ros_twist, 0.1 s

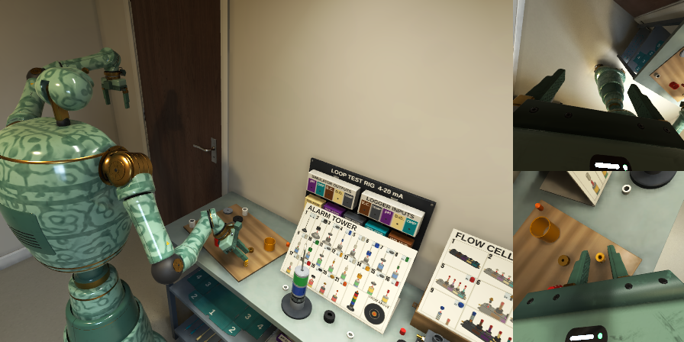R 298 -513 70, 22 -63 -74, -94 -33 0, 32. L 518 287 507, 0 0 -100, 0 -100 0, 110. Base. Camera -561 -900 943, 82 34 -46, 40 -91 4

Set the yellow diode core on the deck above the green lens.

right_twist: {linear: {x: 0.003, y: -0.007, z: -0.085}, angular: {x: 0.00, y: 0.00, z: 0.00}}
right_gripper: {position: 0.032}
left_twist: {linear: {x: 0.000, y: 0.000, z: 0.000}, angular: {x: 0.00, y: 0.00, z: 0.00}}
left_gripper: {position: 0.110}
cmd_vel: {linear: {x: 0.000, y: 0.000}, angular: {z: 0.00}}
